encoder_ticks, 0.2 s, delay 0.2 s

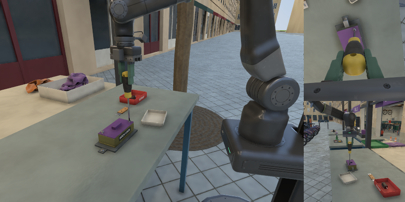R joints -11 30 77 1 72 -52, 565 34 227, 1 1 -100, -89 46 0, 31. Torso joints 478. Base. Camera 364 643 404, 16 -91 -38, -99 -17 0
1923,2387,2930,2054,2870,1455,31,478,0,0,2048

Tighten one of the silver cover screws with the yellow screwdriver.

1921,2386,2936,2046,2859,2050,0,478,0,0,2048
